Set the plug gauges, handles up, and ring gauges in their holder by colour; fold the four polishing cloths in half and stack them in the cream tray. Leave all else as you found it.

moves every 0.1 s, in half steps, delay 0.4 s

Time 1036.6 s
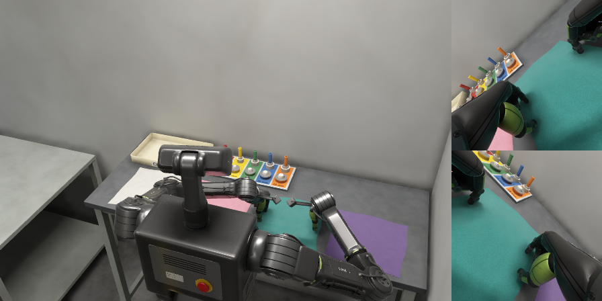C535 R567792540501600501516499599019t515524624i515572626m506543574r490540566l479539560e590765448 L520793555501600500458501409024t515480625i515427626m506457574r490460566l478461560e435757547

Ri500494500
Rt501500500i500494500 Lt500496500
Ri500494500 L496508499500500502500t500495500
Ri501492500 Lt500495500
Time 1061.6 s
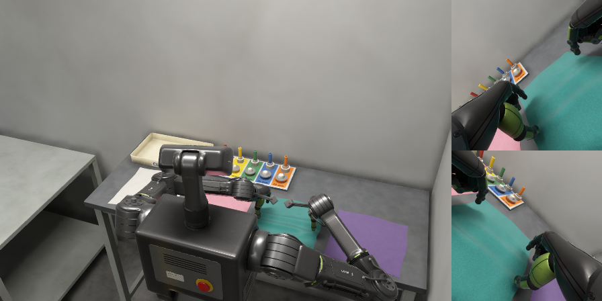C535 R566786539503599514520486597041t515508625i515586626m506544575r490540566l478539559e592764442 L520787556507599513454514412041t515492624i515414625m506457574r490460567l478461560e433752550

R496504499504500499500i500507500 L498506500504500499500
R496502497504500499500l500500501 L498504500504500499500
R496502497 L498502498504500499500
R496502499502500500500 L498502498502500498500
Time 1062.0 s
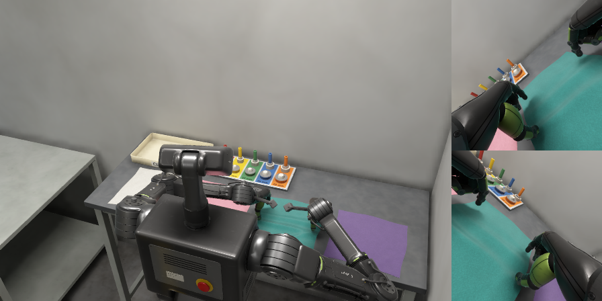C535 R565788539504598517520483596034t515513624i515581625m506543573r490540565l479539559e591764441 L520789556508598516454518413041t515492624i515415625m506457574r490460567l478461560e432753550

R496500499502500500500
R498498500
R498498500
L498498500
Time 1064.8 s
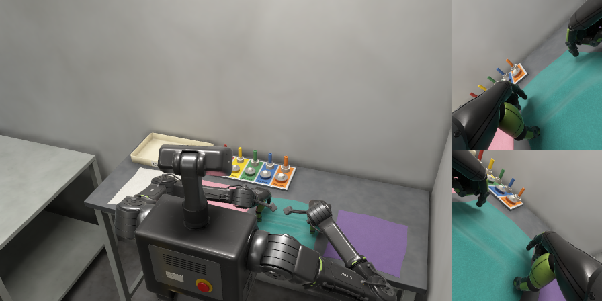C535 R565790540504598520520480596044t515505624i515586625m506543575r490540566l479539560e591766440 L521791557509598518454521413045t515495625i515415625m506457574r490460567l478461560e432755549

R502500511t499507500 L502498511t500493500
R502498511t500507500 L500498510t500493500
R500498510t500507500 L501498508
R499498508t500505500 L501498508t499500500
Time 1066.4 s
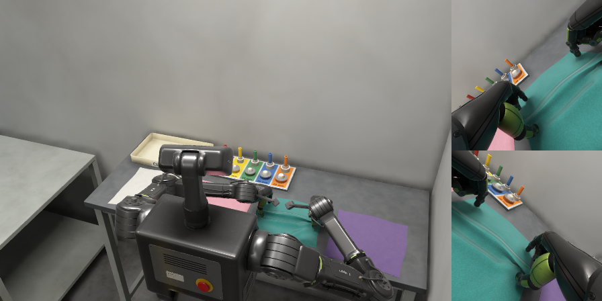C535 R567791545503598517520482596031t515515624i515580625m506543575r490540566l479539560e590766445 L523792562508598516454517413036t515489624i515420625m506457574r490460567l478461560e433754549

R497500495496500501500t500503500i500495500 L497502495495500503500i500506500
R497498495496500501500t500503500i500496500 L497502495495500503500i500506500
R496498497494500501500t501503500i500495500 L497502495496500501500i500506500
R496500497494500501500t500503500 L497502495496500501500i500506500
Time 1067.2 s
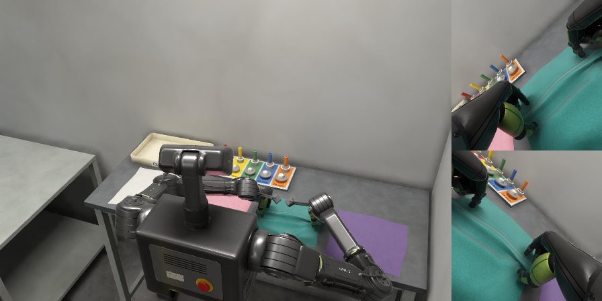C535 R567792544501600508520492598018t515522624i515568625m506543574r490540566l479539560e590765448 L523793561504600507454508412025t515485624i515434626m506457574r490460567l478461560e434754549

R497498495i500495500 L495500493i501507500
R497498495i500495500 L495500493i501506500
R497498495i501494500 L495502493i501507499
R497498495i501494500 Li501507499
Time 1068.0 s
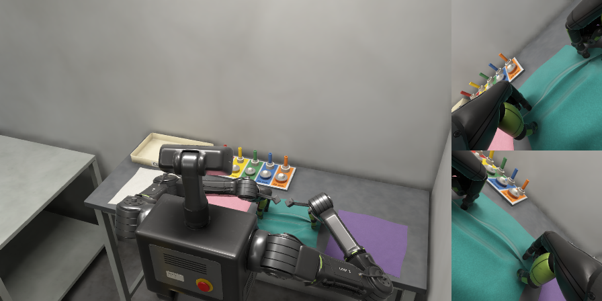C535 R566792543501600508520492598012t515522624i516555626m506543574r490540566l479539560e590765447 L522793559503600506454507412017t515484624i517449626m506457574r490460567l478461560e434754549

Rt501510499i501491497m500500498r500500498l500501498 Lt502480497i502514494
Rt501519496i502485493m500500497r500500497l501500497 Lt502482497m500500497r500500497
Rt502519496i503485493m500500497r500500497l501500497 Lt501485497i502510495m500500497r500500497l501500498
Rm500500497r500500497l501500497 Lt502484497m500500497r500500497l501500498
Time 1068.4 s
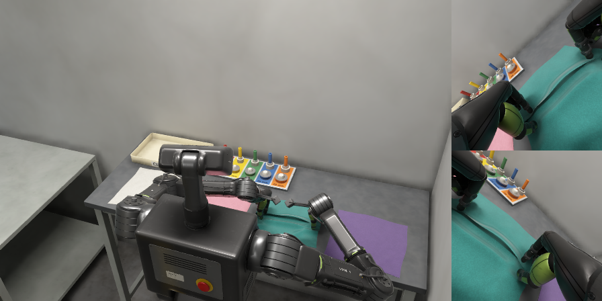C535 R566792542501600508520492598009t515522624i517548625m506543574r490540566l479539560e591765447 L521793558503600506454506412008t514479624i518456623m506457573r490460565l479461559e434754549

Rt502515496m500500497r500500497 Lt502483496i502510495m500500497r500500497l500500498
Rt502515496m500500497r500500497l500500498 Lt502483496m500500497r500500497l500500498
Rt502515496m500500497r500500497l500500498 Lm500500497l500500498
Rt502515496m500500497l500501498 Lm500500497r500499497l500499498
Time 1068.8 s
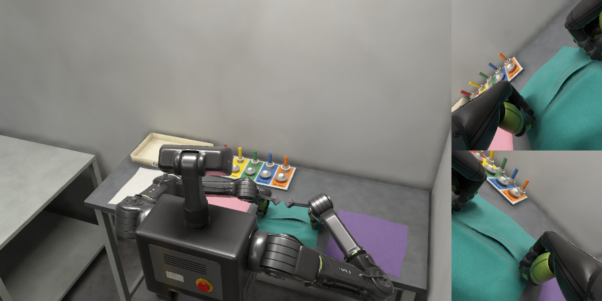C535 R566792542501600508520492598000t515530623i519539621m506543571r490540563l479539557e591765447 L521793558503600506454506412001t515474624i519460622m506457569r490460562l479460556e434754549

Rt502515496m500500497r500501497l500501498 Lt502482495m500500497l500499498
Rm500500497l500501498 Lm500499498
Lr500499499l500499499
Rt503515495m500501498r500501499l500501499 Lm500499499
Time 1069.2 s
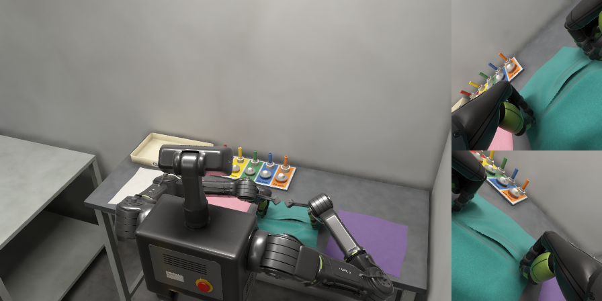C535 R566792542501600508520492598000t514532623i518541622m506543568r490540560l479539554e591765447 L522793558503600506454506412000t515473624i519460622m506456566r490460559l479460553e434754549

Lr500498499l500499499
Rm500501499r499501499
Rm500501499r499501499
hold
Rr500501499
hold
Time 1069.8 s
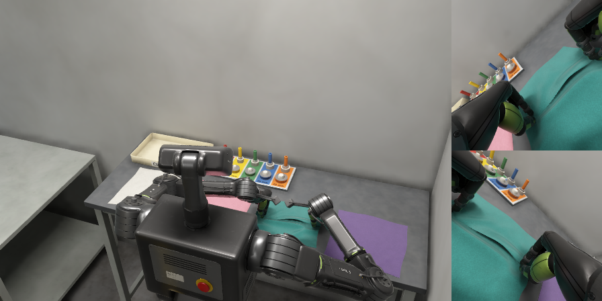C535 R566792542501600508520492598000t514533623i518542622m506545562r490542556l478541551e591765447 L522793558503600506454506412001t515473624i519460621m506455563r490458556l478458551e434754549

L498500502
R498492500r500501500 L498494502
R498484500 L498486502
R498476498 L498476500
R496470497 L496468499
R496472497 L496470499r499499500
R498484498i502492496
hold
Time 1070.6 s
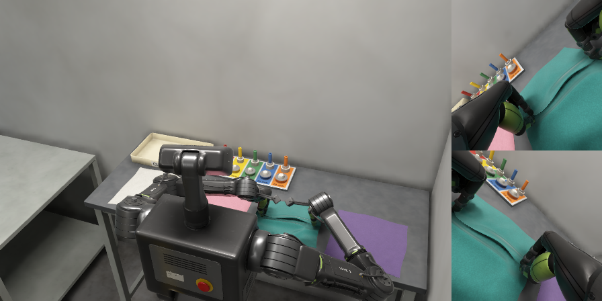C535 R566789542501600508520492598000t514533623i518542622m506545562r490543556l478541551e591764447 L522791558503600506454506411000t514468623i519462621m506455563r490458556l478458551e434753549

R498498500
Rt502506499i501498499m500501498r500501498l500501498 L498498498i501505497
R498496498t501499500i500504501m500500499r500500499l500501499
R498488498m500499502r500499502l501500501 L496492499t504490498i501502499m500499499r500499499
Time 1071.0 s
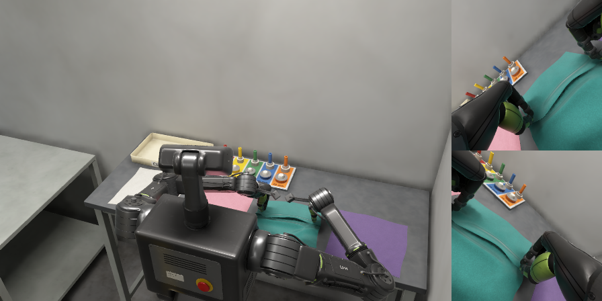C535 R566786542501600508520492598000t514534623i518543623m506545562r490543556l478541551e592763448 L521787558503600506454507412000t512468623i519462621m506455563r490457556l478458551e434752550

R498476500m500499505r500498504l501499503 L496486499t503500500i499493502m500499498r500499498l500499499
R498464500502500500500t501503499i500498499m500499505r500499504l501498504 L498478500t503502501i499493503m500500501r500501500l501500501
R498460498506500499500t500496501i498511502m500499507r500498506l500498506 L496476499t502502500m500501503r500501502l500501501
R501462496512498498500i497517502m500500506l500499504 L489474504i499494502m500501505r500502504l500500502
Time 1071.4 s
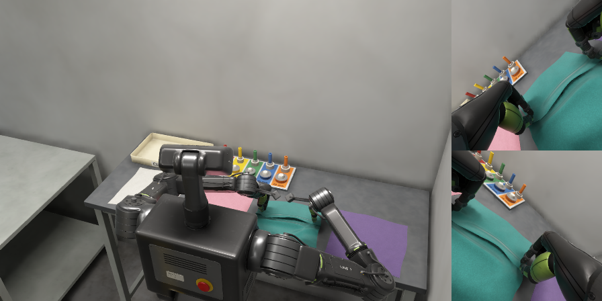C535 R566785542501600507520492598000t514533623i518546624m506545562r490543556l478542550e592763448 L521787558503600506454507412000t512467623i519460621m506455562r489457556l478458551e434752550

R503466494519496497500t500497501m500500506 L482476509498500502500t500501501i498489502m500502507l501501503
R505472493525494496500m500500502r500500502l500500502 L473482516t500502501i497483501m500501509r500501505l501502504
R507472493531494495500m500500502r500500502 L464488520496500501500t500501501i497483502r500501504l501502507
R507472493531494495500r500500502 L460490524i498491499m500500504
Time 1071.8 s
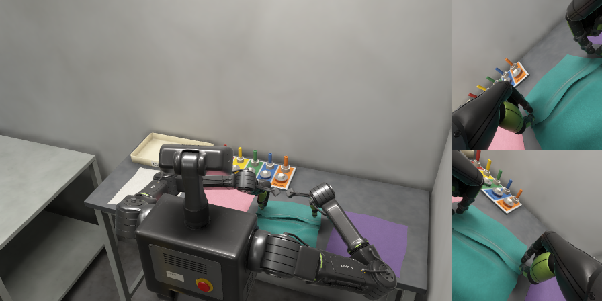C535 R567777542502599512520487597004t515531624i516556625m506544570r490540562l478540557e593760448 L521782559503600506454507412000t515469623i518452625m506455565r490458557l478458551e434750551

R507472495531494497500r500500502l500500501 L460490524496500501500r500500502
R507472495531494497500e498494449 L460490524i500500499m500500501r500500502
R507474493529494495500 L462490524496500501500r500500502
R507474493529494495500l501499501 L462492524495500503500r500500502e465486504
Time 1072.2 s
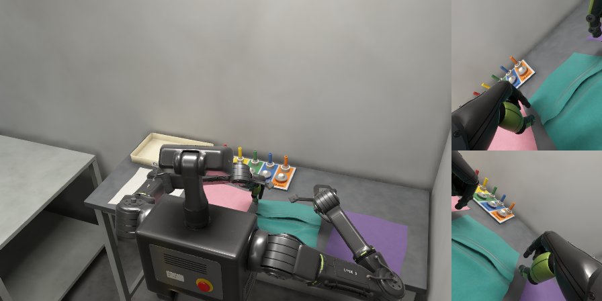C535 R569771541504594533515467593008t515530624i515563626m506544574r490540565l478540558e595757437 L514779563502600504454504411009t515471624i515436626m506457574r490459563l478461558e427748552

R507474493531494497500 L462492524
R505476493529494497500e482518463 L462490522498500502500r500501501l500501500
R505478495525496496500e474536471 L466490519496502501500
R505480497521496497500e475538482 L473492516
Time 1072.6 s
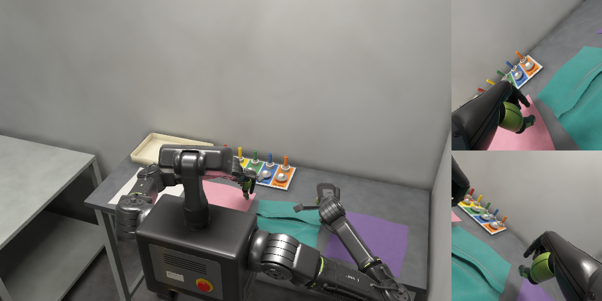C535 R570766541505586551510449585008t515530624i515564626m506544574r490540566l478540559e595756429 L507778568501600501454501411009t515470624i515437625m506456575r490459565l478460559e421747553

R505486497517498497500e478530486 L477494514498500502500
R503490496512498498500e481524491 L482496509
R502492498509498497500e487518494 L487496506
R500494498504500499500
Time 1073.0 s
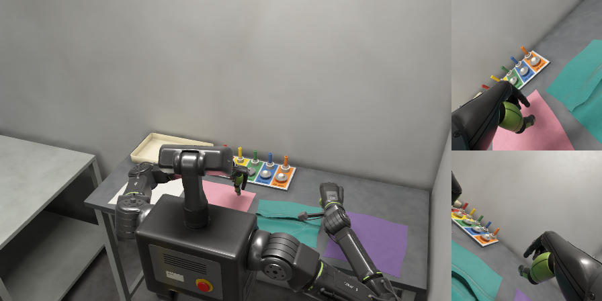C535 R572761541504574568505432573008t515530624i515564626m506544574r490540566l479539560e592759420 L499776572499600498453498412009t515470624i515437625m506456575r490460566l478461560e414745553

L496498501
R496498499502500500500 L496498499
R496498499 L496498499
hold
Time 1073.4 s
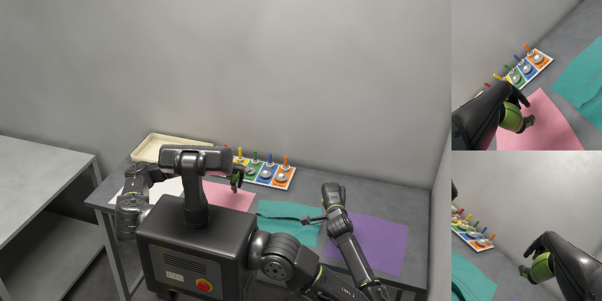C535 R573759541504567574503426567008t515530624i515564626m506544574r490540566l479539560e588765417 L496776574499600497453497412009t515470624i515437625m506456575r490460566l478461559e410744553

hold
B499500500
B491500500
B477500500
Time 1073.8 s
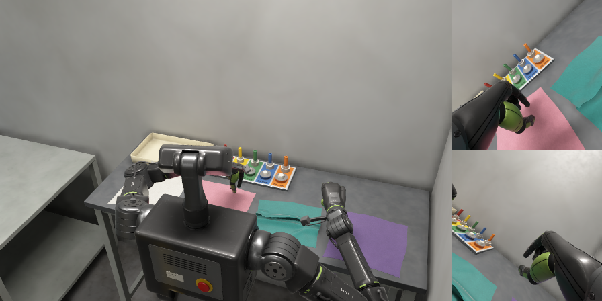C535 R573759541504567574503426567008t515530624i515564626m506544574r490540566l479539560e587765417 L496776574499600497453497412009t515470624i515437625m506456575r490460566l478461559e410744553

B462500500
B452500500
B446500500
B447500500
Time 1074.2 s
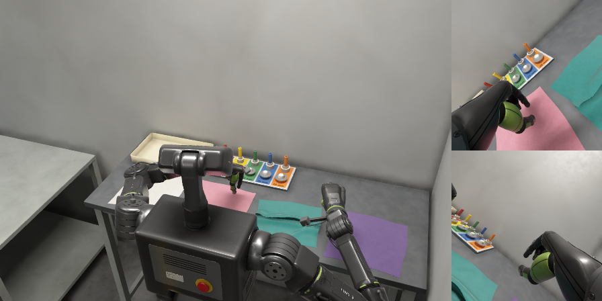C535 R572759540503567574503426567008t515530624i515564626m506544574r490540566l479539560e587765416 L495777573498600497453496412009t515470624i515437625m506456575r490460566l478461559e410744552

B454500500
R503502509 B466500500
B481500500
hold
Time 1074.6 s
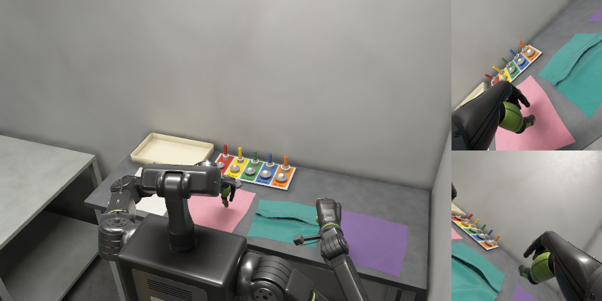C535 R564758517504567574503425567008t515530624i515564626m506544574r490540566l479539560e580765397 L487775551499600498453497412009t515470624i515437625m506456575r490460566l478461559e403744533

hold
hold
hold
hold
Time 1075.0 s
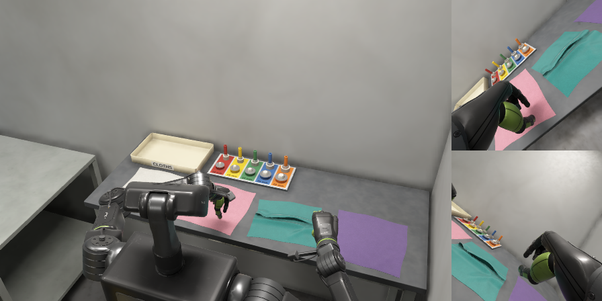C535 R560758506504567574503425567008t515530624i515564626m506544574r490540566l479539560e575765384 L483775540499600498453497412009t515470624i515437625m506456575r490460566l478461559e397744519

hold
hold
hold
hold
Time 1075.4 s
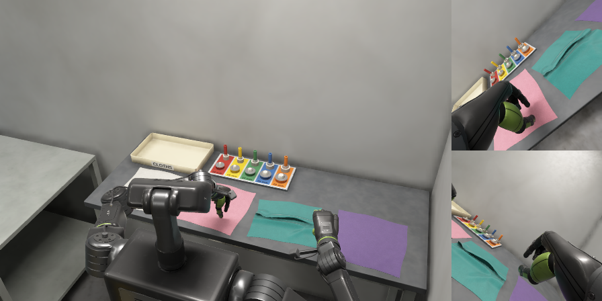C535 R560759507504567574503426567008t515530624i515564626m506544574r490540566l479539560e575765384 L483776541498600497453497412009t515470624i515437625m506456575r490460566l478461559e398744519

hold
hold
R492496497501498504500
R488496500500498512500
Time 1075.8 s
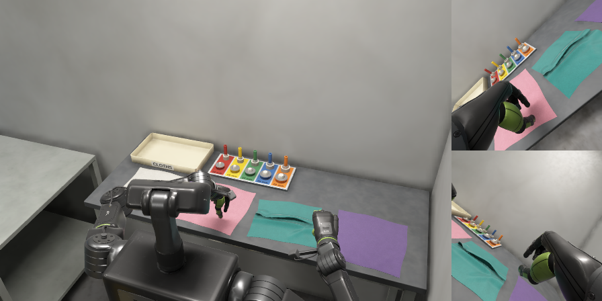C535 R560759507504567574503426567008t515530624i515564626m506544574r490540566l479539560e575765384 L483776541498600497453497412009t515470624i515437625m506456575r490460566l478461559e397744519

R482494501501496520500
R474492500501492531500e504496503
R468490499502490539500e504494501
R462486500500490547500e504496503
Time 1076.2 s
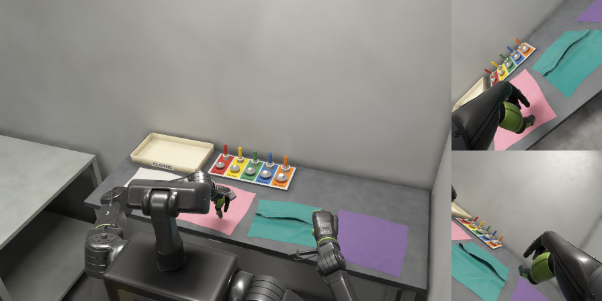C535 R559758507500567574506426567008t515530624i515564626m506544574r490540566l479539560e575765384 L483776541499600497453497412009t515470624i515437625m506456575r490460566l478461559e397744519

R458480499501490555500e503496505
R456476497499488565500e503496505
R454472494498484573500e503496505
R456464495497484579500e505496505
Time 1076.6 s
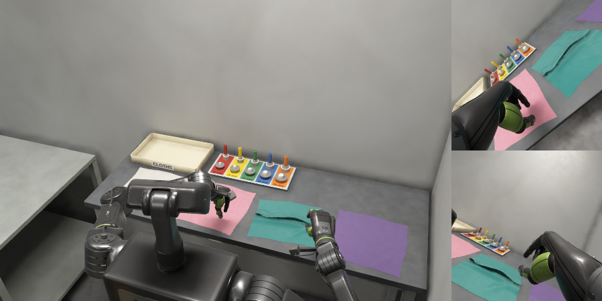C535 R552757507476563574522430567008t515530624i515564626m506544574r490540566l479539560e575765384 L483776541499600497453497412009t515470624i515437625m506456575r490460566l478461559e397744519

R459458493494484586500e505494505
R463454492490482594500e505494505
R471450491487482599500e505494505
R481448491487480603500e507494505
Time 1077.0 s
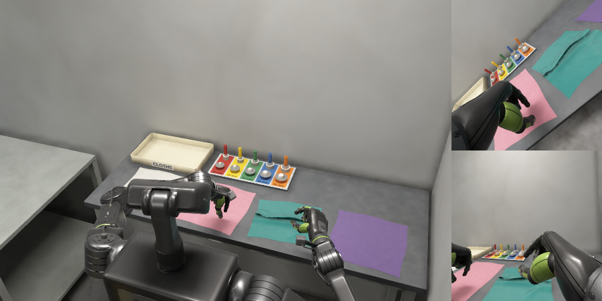C535 R541750506440541568548450572008t515530624i515564626m506544574r490540566l479539560e576764385 L483776541499600497453497412009t515470624i515437625m506456575r490460566l478461559e397744519

R491446492484480609500e507492505
R505448497481478614500
R512452498478478618500
R524460502476478618500e503500507
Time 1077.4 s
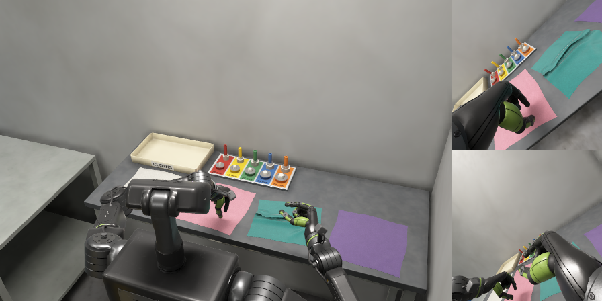C535 R534739504418499558558492581008t515530624i515564626m506544574r490540566l479539560e576764386 L483776541499600497453497412009t515470624i515437625m506456575r490460566l478461559e397744519

R530468505476476620500e513480506
R539478509474476621500e511484506
R543492511473476623500e505494507
R544504515473478623500
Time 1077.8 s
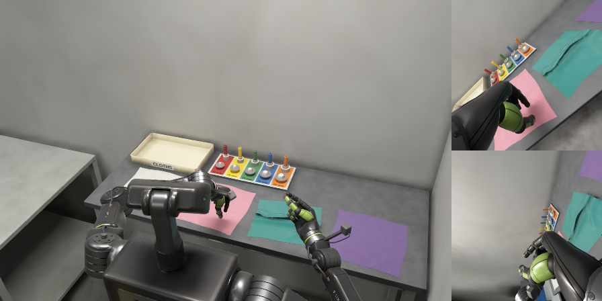C535 R537727504438440550525546585008t515530624i515564626m506544574r490540566l479539560e577764387 L483776541499600497453497412009t515470624i515437625m506456575r490460566l478461559e397744519

R542516517476480622500e505496505
R538526516476482620500e503498507
R534536514476482620500e503496505
R528542513477484616500e503494505
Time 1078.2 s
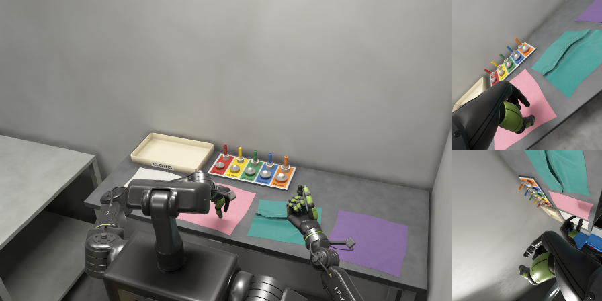C535 R550723507505422562451552570008t515530624i515564626m506544574r490540566l479539560e579760389 L483776541499600497453497412009t515470624i515437625m506456575r490460566l478461559e397744519

R520548512479488612500e503494505
R513550508480492608500e505494505
R507552507481494602500e505494505
R501550504482498596500e503496507
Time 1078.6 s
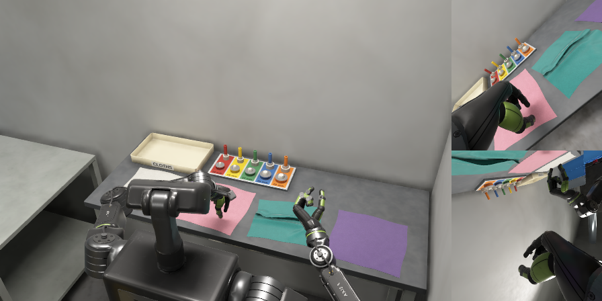C535 R560733511551463578416501555008t515530624i515564626m506544574r490540566l479539560e580759389 L483776541499600497453497412009t515470624i515437625m506456575r490460566l478461559e397744519

R498546500483500590500e503494505
R494544499484502584500e504494503
R492540497485504577500e503494505
R490536496486506569500e504496503
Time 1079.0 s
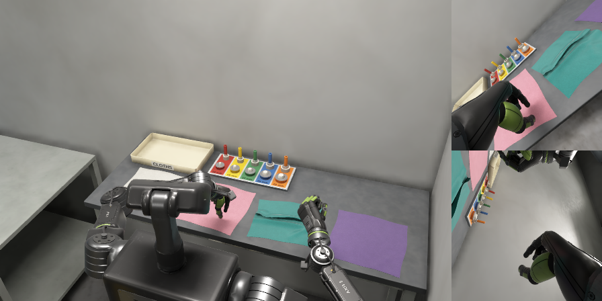C535 R563746514554519582435448555008t515530624i515564626m506544574r490540566l479539560e581758391 L483776541499600497453497412009t515470624i515437625m506456575r490460566l478461559e397744519

R491532494488506559500e504494501
R491524494489506551500e502496502
R491522494491506543500e502498502
R490516496492506535500e501498504
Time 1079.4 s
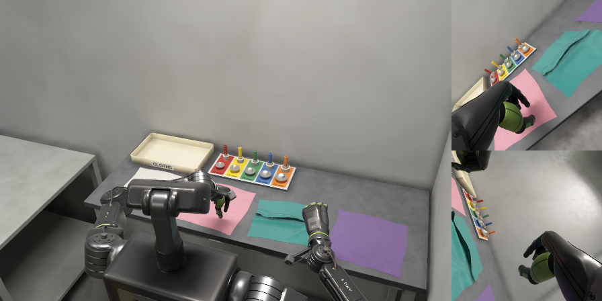C535 R561756513536552577469428563008t515530624i515564626m506544574r490540566l479539560e581757391 L483776541499600497453497412009t515470624i515437625m506456575r490460566l478461559e397744519

R492512497493506527500e502498502
R494506497495504517500
R494502497498502510500
R496498497
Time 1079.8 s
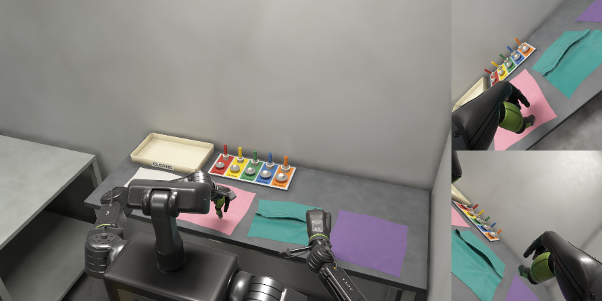C535 R559763512515569571502428570008t515530624i515564626m506544574r490540566l479539560e582756391 L483776541499600497453497412009t515470624i515437625m506456575r490460566l478461559e397744519

hold
hold
R498498500
R498500500496500499500 L502498498
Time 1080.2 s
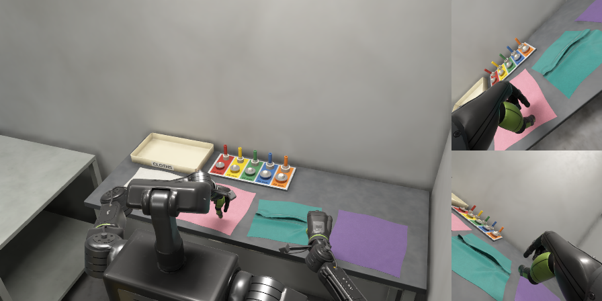C535 R558765512509572569510430571008t515530624i515564626m506544574r490540566l479539560e582756392 L483776541499600497453497412009t515470624i515437625m506456575r490460566l478461559e397744519

R498504502492500501500 L509500495
R499506504488500502500 L515502492
R499508504483502503500 L520504491498500502500
R499512506477502502500 L524506490
R499516508475502504500 L530506489498500502500
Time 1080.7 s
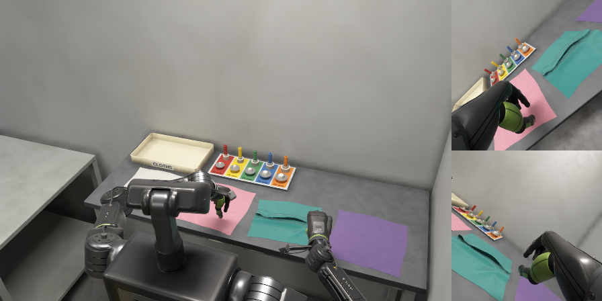C535 R558765512509573568510431572008t515530624i515564626m506544574r490540566l479539560e582756392 L483776541499600497453497412009t515470624i515437625m506456575r490460566l478461559e398744519

R498518510473502506500 L535506488498500502500
R498518510469502505500 L537506488498500500500
R500518510469502505500 L537508486498500500500
R498520510469502505500 L537508486496500501500
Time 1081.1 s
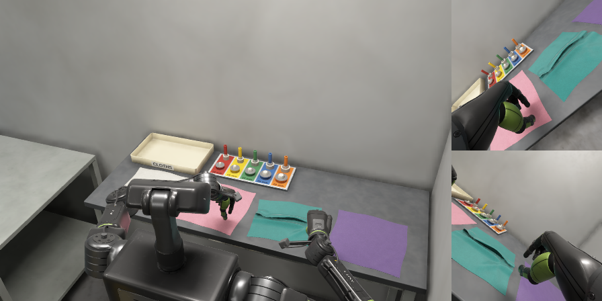C535 R558769513508582556513443581008t515530624i515564626m506544574r490540566l479539560e584753398 L489777539497600496453495412009t515470624i515437625m506456575r490460566l478461559e405745519

R498520510469502503500 L537508486
R500520512469502503500 L537508486498500502500
R500520512469504505500 L533510487498500502500
R498520510471504505500 L530512489
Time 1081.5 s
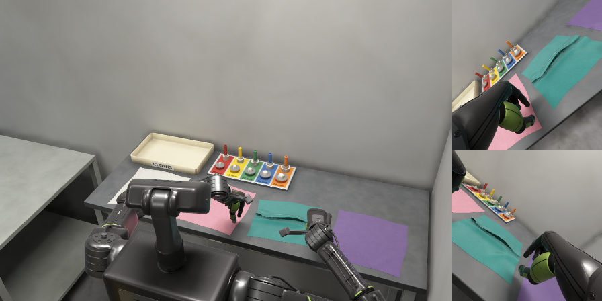C535 R559773515506592539516461591008t515530624i515564626m506544574r490540566l479539560e585753406 L496779537497600494454493412009t515470624i515437625m506456575r490460566l478461559e411746519

R499522508473502506500 L522520491498500500500
R499526508475500504500 L515524492
R499526506479500503500 L509522495
R497522504483500503500 L505518497e504502499
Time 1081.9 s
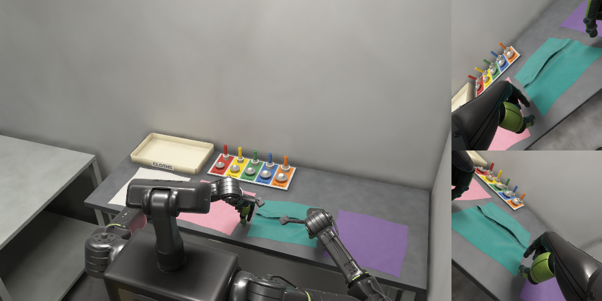C535 R559779517503599513519486597008t515530624i515564626m506544574r490540566l479539560e583754420 L506782534495600492454490412009t515470624i515437625m506456575r490460566l478461559e422747518

R498516502488500502500 L502514498
R498512502492500501500 L500508498
hold
R498500500498500500500 L498500498
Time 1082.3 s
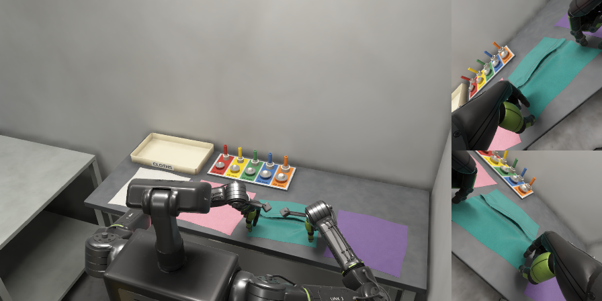C535 R559785518500600497520503598008t515530624i515564626m506544574r490540566l479539560e581755426 L509787533495599491454489412009t515470624i515437625m506456575r490460566l478461559e424749517

hold
R498498500
R498498500
hold
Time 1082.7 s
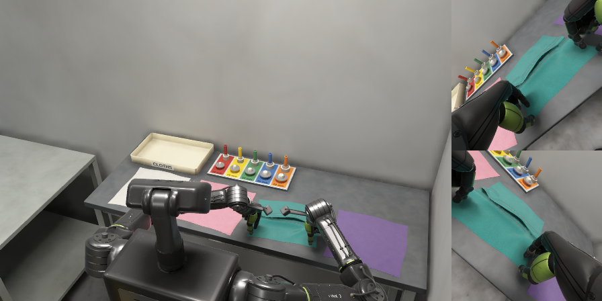C535 R559788518499600490520510598008t515530624i515564626m506544574r490540566l479539560e580755429 L510789532495599491454489412009t515470624i515437625m506456575r490460566l478461559e424749517

Rt500497501i500503500 L498498500t500502500i500497500
R498500498 L498500500
R498502500500502500500t500498500 L498502500
R498504500 L496506497
R496506499 L496508497
R496506499502500502500 L496506497
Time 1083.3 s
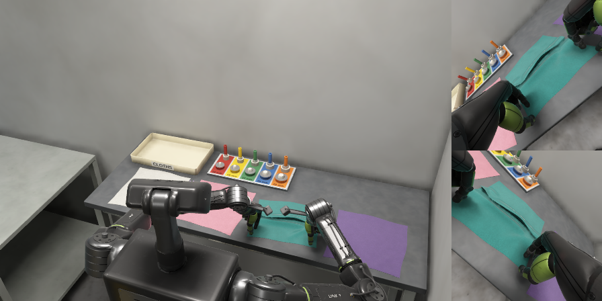C535 R560788518499599490519511598010t515529625i515565626m506544574r490540566l479539560e580755429 L510789532495599491454490412010t515471624i515436625m506456575r490460566l478461559e424749517

R498506500 L498506500
hold
R498500500 L498500498
hold
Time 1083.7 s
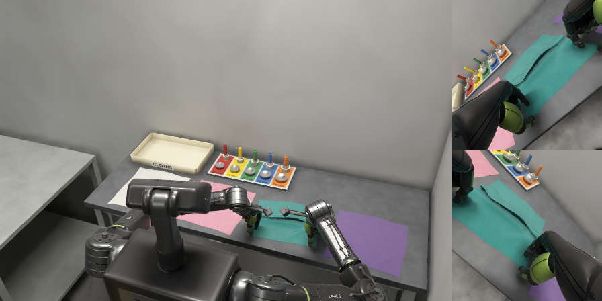C535 R560789518499599489520511597012t515528624i515566626m506544574r490540566l479539560e579756429 L510791532495599491454490412012t515472624i515434625m506456575r490460566l478461559e424750516

hold
hold
R496498497 L498498500
R498500498 L498500500
